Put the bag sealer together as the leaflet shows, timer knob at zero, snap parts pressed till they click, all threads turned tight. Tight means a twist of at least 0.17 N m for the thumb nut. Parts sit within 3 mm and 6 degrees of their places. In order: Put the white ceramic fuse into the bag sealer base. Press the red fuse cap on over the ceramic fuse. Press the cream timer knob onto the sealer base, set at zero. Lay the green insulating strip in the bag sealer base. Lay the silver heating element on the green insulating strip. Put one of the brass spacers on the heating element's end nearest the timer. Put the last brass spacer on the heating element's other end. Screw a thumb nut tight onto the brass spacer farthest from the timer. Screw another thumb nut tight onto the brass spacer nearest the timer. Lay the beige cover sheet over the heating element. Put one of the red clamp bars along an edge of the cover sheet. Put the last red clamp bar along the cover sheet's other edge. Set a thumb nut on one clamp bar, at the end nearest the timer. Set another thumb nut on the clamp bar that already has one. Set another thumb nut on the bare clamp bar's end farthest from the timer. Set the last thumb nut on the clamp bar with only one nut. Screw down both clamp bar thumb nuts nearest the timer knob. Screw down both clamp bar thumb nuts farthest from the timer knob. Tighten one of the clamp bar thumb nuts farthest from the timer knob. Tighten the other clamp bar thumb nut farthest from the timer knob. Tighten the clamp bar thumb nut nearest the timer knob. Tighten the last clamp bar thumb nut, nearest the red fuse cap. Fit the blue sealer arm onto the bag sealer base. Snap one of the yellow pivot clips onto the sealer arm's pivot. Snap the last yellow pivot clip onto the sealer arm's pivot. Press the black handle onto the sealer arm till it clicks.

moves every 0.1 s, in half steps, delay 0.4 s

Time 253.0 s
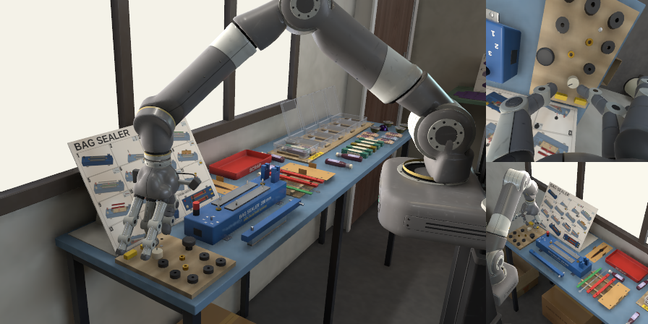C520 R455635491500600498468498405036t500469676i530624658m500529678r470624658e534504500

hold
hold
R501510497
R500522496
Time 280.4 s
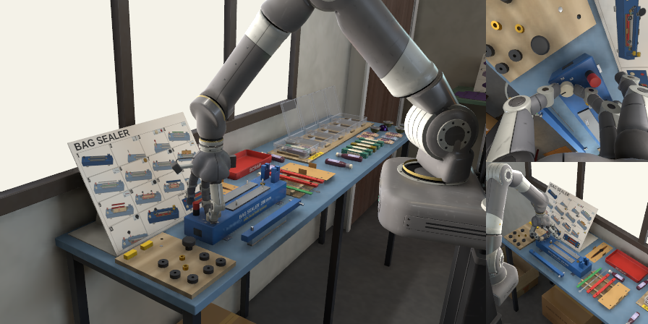C520 R484632518499600502463498593020t500477674i530595676m500520677r470604673e545491486

hold
R500512500
R500514500
R500516500
R500518500
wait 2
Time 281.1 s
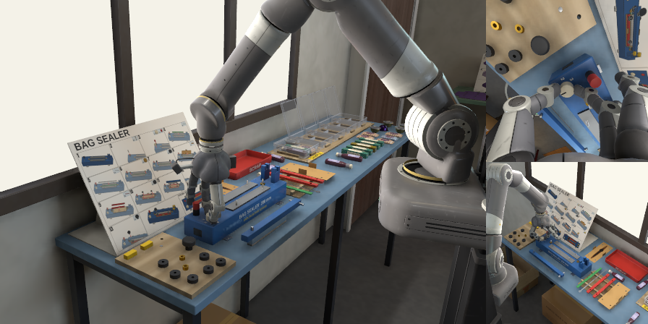C520 R484632518499600502463498593020t500477674i530595676m500521677r470604673e545491486

R500510500
R500504500
R500500500
R501496502
R500496500
hold
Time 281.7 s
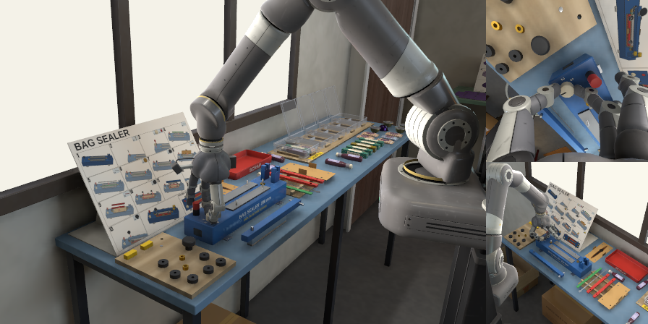C520 R484632518499600501463498593020t500477674i530595676m500521677r470604673e545491486

hold
hold
Rt500515495m500477491r500502499
Rt500501500m500499500r500501500
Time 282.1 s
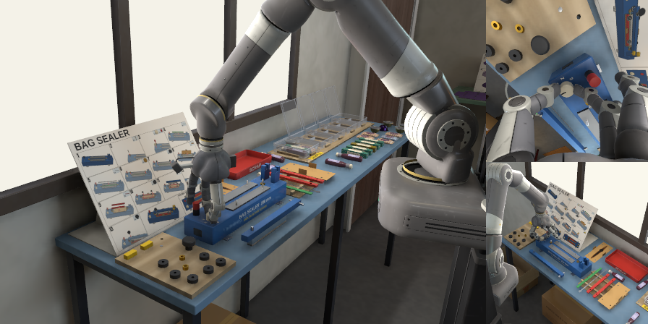C520 R484632518499600502463498593020t500477674i530595676m500520677r470604673e545490486

Rt500499500m500501500
Rt500498500m500501500
Rm500500499r500499501
Ri500502499m500500499r500501499
R503500501i500504498m500501499r500502499
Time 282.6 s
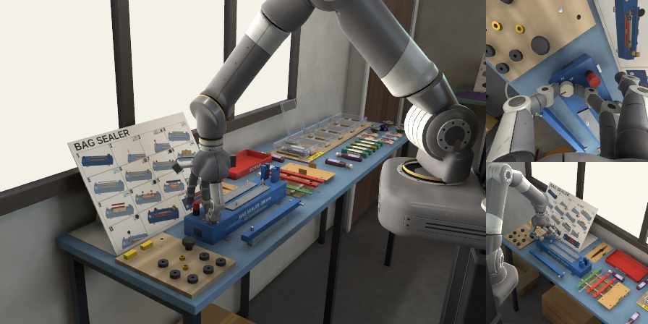C520 R484632518499600502463498593023t500476675i530595676m500522678r470604673e545490486

R504496502
R504494502t500508498i500525484m500485495r500517487
Rt500519493i500518490m500468487r500513490
R500500500500498500500t500528488i500505497m500458478r500506495
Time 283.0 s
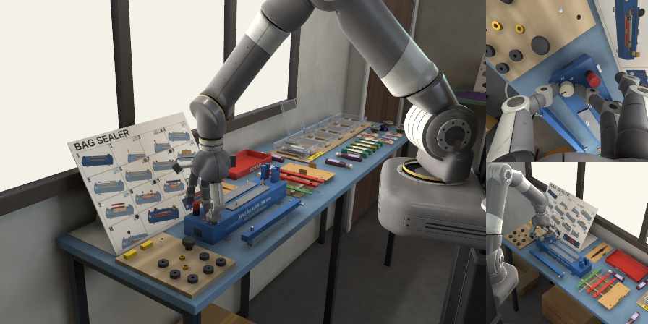C520 R484632518499600502463498593026t500474675i530596675m500524677r470604673e545490486

Ri500492505r500499501
Rm500463482r500497502
R502502499t500521492i500492505m500470487r500496503
R502506499t500515495i500492505m500478492r500494504
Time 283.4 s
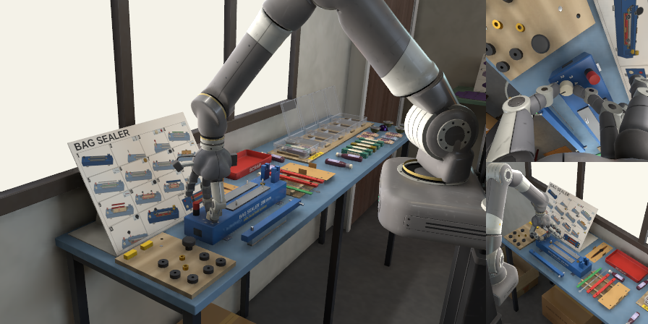C520 R485631518499600502462498593021t500475675i530614665m500519676r470614666e546490486

R500510500t500511497i500492504m500482494
R500510500t500514495i500491504m500477491r500498501
R503512501t500518493i500493503m500473488r500501499
R503514501t500521491i500496502m500469485r500501499
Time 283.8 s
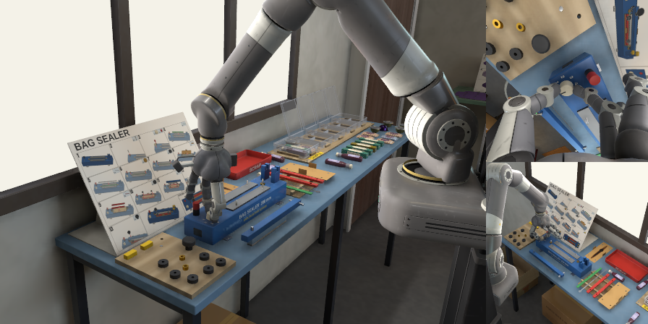C520 R485631518499600502462498592021t500476674i530604671m500520677r470609669e546490486

R503514501t500524490m500465483r500498501
R503514501t500526489m500461480r500496502
Rt500527487m500459478r500496502
Rt500527488r500496502
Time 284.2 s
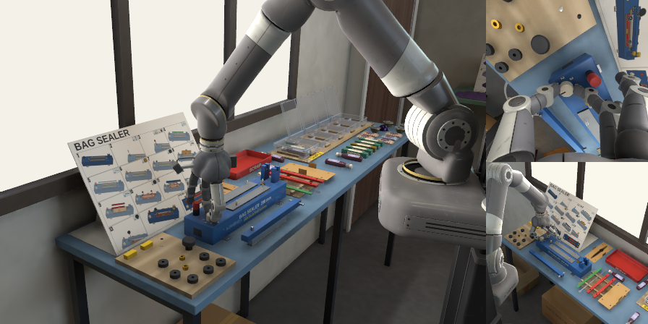C520 R484632518499600502462498592021t500476674i530594676m500520676r470606671e545490486

R503514501r500496502
hold
R503516501
R503518501r500497501
R503514501
R503506501
R503498501r500497501
R503494501
R503492501
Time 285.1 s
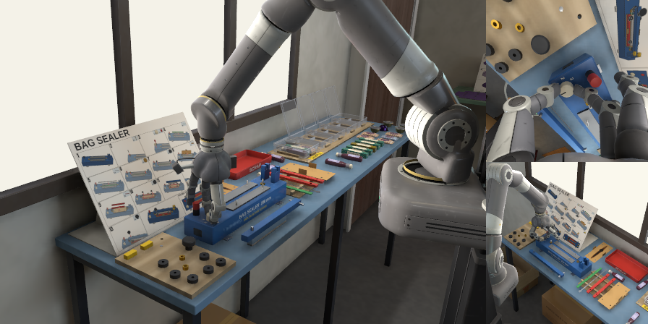C520 R485632518499600502462498592020t500477674i530594676m500520676r470598675e545491486

hold
Rt500525489m500462480
Rt500520492i500499501m500469485r500498501
Rt500519493m500469486
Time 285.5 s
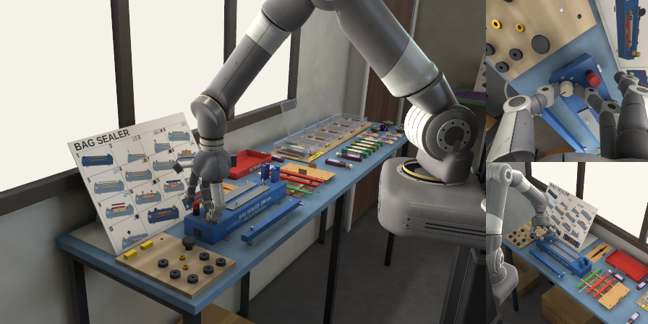C520 R485631518499600502462498592020t500477674i530594676m500520676r470595676e546490486

Rt500514495i500496502m500477491r500495502
R499500498t500513496i500498501m500479492r500498501
R498496497t500514495i500500499m500477491r500501500
R499488498i500502499
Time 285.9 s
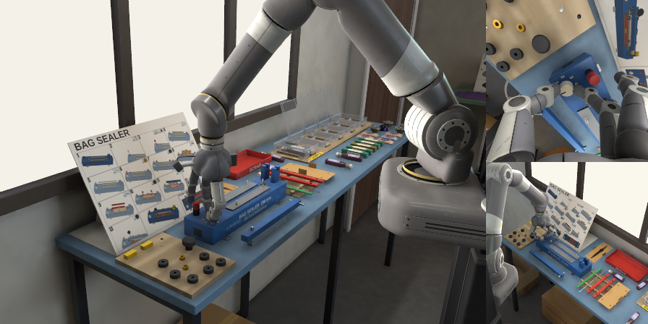C520 R485631518499600502462498592020t500477674i530594676m500520676r470594676e546490486

R499478498t500513496m500479492r500502499
R499472498t500516494m500475489
R498474501t500512496m500481493
R500478500m500482493
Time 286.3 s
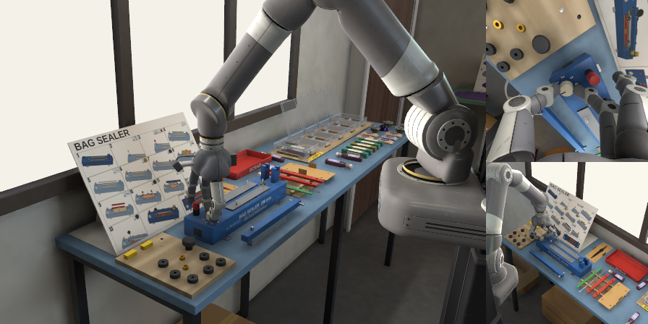C520 R485631518499600502462498592021t500476675i530591678m500520677r470592678e546490486

R500486500
R500494500
hold
R500498500
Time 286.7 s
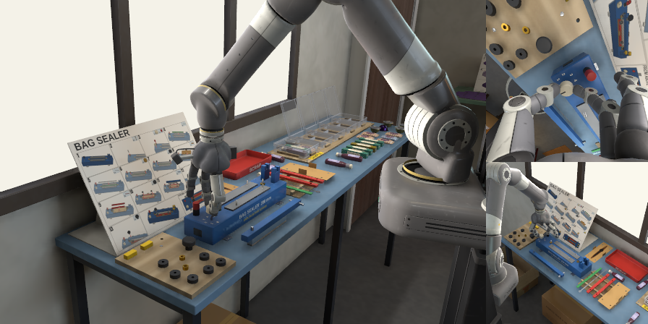C520 R484625518499600502462498593022t500476675i530594677m500520677r470593677e549487485

hold
hold
hold
R498504501502502496500
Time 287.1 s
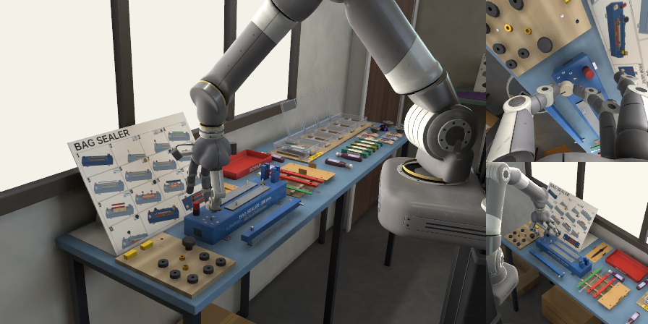C520 R484623518499600502462498592022t500476675i530594677m500520677r470594677e550486485

R498506501506502494500
R497508499508500490500
R499510498509500487500
R497516499508500490500
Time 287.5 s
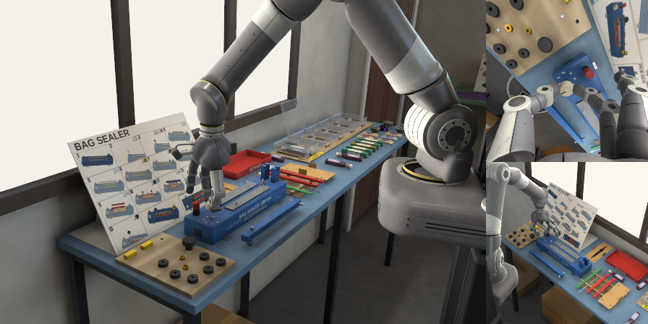C520 R484623518499600502462498593022t500476675i530594677m500520677r470594677e550486485

R497518499506500494500
R500518500
R500520500
R500518500
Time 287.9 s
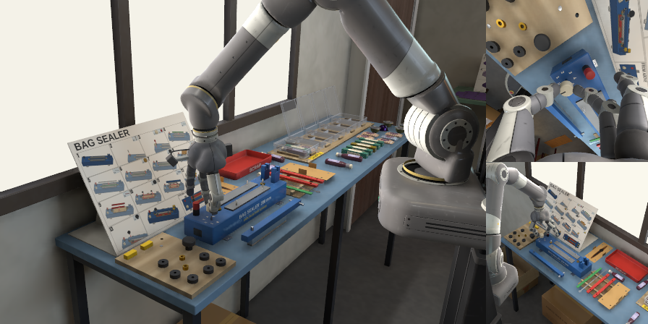C520 R484625518507599508463496593022t500476675i530594677m500520677r470594677e546490482

R500514500
R500512500
R500510500
R500508500
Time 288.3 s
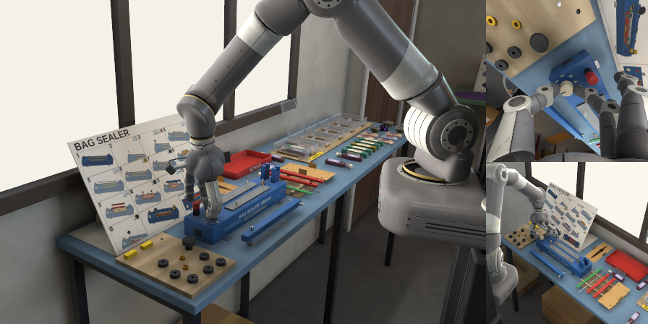C520 R484630518509599509463495593022t500476675i530594677m500520677r470594677e543493480

R500510500t500514495i500501499m500479492r500501500
R500514500t500517494m500475490
R500518500t500519492m500470486
R500520500t500522491m500466483
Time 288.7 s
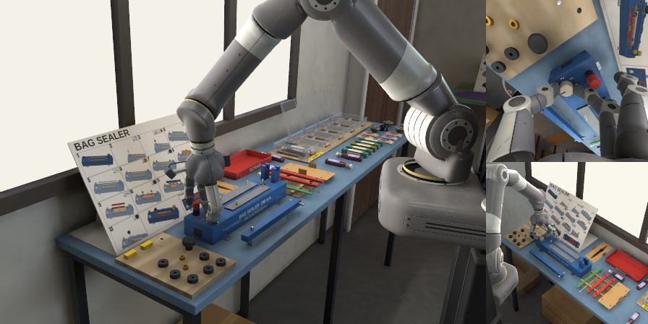C520 R484632518509599509463495593021t500476675i530594677m500520677r470594677e541494480

R500522500t500524490m500462480
Rt500526489m500458477
hold
hold
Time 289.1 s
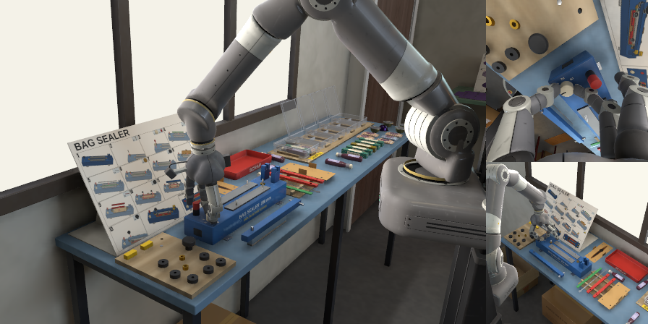C520 R484632517509599508463495593021t500477674i530594676m500521677r470595677e541494481

R500512500
R498504501
R500498500
R500494500
R500494500
Rt500525489i500499501m500462480r500499500
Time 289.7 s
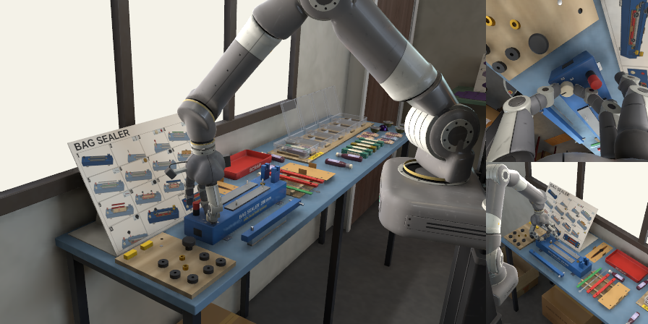C520 R484632517509599508463496593020t500477674i530595676m500521677r470595677e541494481

Rt500520492i500496502m500469485r500497501
Rt500514495i500494503m500477490r500495502
Rt500509498i500496502m500485495
Rt500506499i500499500m500489497r500499500
